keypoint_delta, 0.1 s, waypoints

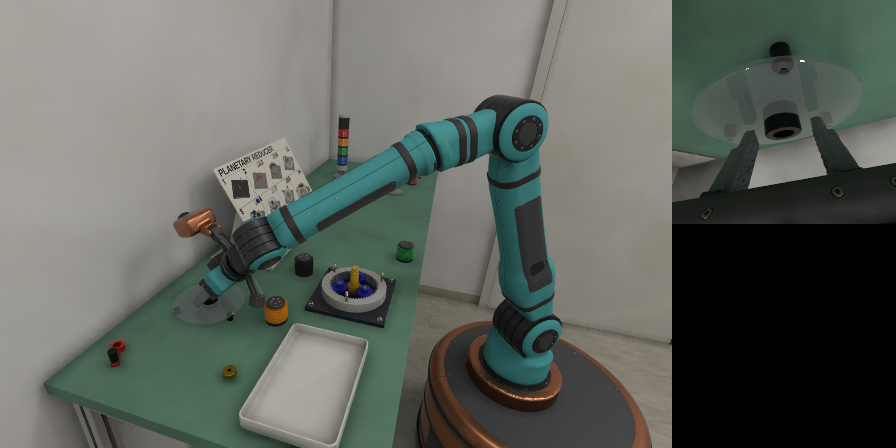R -269 502 678, -60 75 28, -42 0 -91, 56. Camera 537, 1 42 91, 100 -4 0

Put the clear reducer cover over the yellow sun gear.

R500500501494500485507500510
